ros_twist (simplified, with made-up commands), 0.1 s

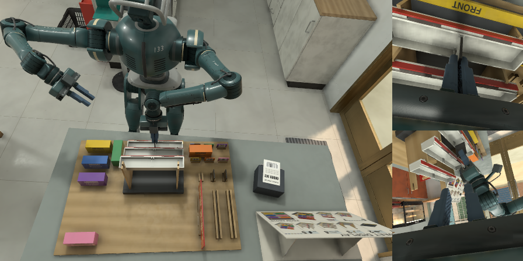R 395 -167 324, 17 77 -62, -98 22 0, 22. L 429 77 131, 26 2 -96, -10 100 0, 3. Base. Camera 982 207 1086, -54 4 -84, -6 99 9

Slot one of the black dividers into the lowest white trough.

right_twist: {linear: {x: 0.000, y: 0.000, z: 0.000}, angular: {x: 0.00, y: 0.00, z: 0.00}}
right_gripper: {position: 0.022}
left_twist: {linear: {x: -0.002, y: 0.000, z: -0.036}, angular: {x: 0.00, y: 0.00, z: 0.00}}
left_gripper: {position: 0.000}
cmd_vel: {linear: {x: 0.000, y: 0.000}, angular: {z: 0.00}}
